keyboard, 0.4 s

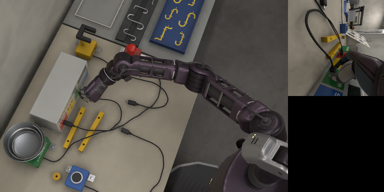R -122 1324 514, -67 71 19, -27 0 -96, 4, tips 15 27 104, 13 49 106, 6 38 53, -8 36 47, -18 35 43. Base. Camera 1373, 7 93 36, 100 -7 0

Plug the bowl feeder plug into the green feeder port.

> a9 w4 i2 q2 j4 x4 thumb 0 5 -3 index 1 -4 -3 middle 0 0 -1
